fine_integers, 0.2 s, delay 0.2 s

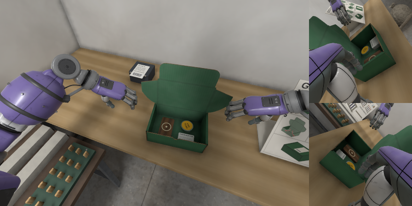R 492 -208 149, 20 13 -97, -5 99 12, 65, tips 15 7 124, 21 87 125, 4 87 126, -12 87 122. L 452 223 148, 20 -8 -98, -14 98 -11, 66, tips 15 -6 124, 21 -87 125, 4 -87 125, -13 -88 121. Base. Camera 144 19 570, 63 16 -76, 24 -97 0
49228,-20783,14905,-568,29295,1856,6453,1470,724,12435,2119,8671,12548,362,8682,12564,-1222,8653,12151,45154,22324,14839,-2283,29315,-1436,6624,1502,-621,12439,2110,-8742,12538,386,-8749,12544,-1284,-8750,12129,0,0,0

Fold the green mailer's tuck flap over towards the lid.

50383,-21302,18715,1655,30350,5354,5170,1488,1430,12438,2118,8287,12549,363,8382,12550,-1225,8500,12152,48640,22074,18630,-2927,30284,-5211,5415,1509,-1261,12445,2108,-8257,12539,386,-8470,12544,-1287,-8453,12130,8,8,1
